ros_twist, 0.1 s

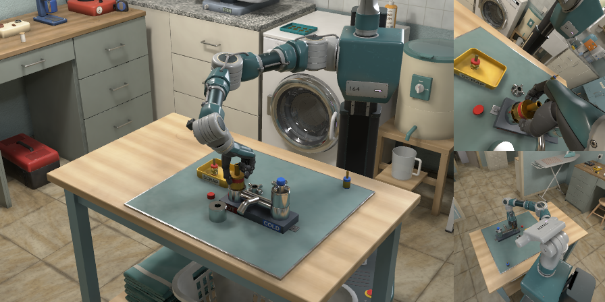R 532 -315 108, 0 3 -100, -83 56 1, 42, tips 15 18 124, 24 74 125, 6 75 125, -10 40 66, -21 39 60. Base. Camera 2014 59 1001, -85 -23 -47, -26 97 -1

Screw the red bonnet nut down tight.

twist: {linear: {x: 0.000, y: 0.000, z: 0.000}, angular: {x: 0.00, y: -0.02, z: 1.43}}
gripper: {position: 0.035}
thumb: {thumb_x: 0.001, thumb_y: 0.023, thumb_z: 0.001}
index: {index_x: 0.000, index_y: -0.027, index_z: 0.000}
middle: {middle_x: 0.000, middle_y: -0.027, middle_z: 0.000}
ring: {ring_x: 0.000, ring_y: 0.000, ring_z: 0.000}
little: {little_x: 0.000, little_y: 0.000, little_z: 0.000}
cmd_vel: {linear: {x: 0.000, y: 0.000}, angular: {z: 0.00}}
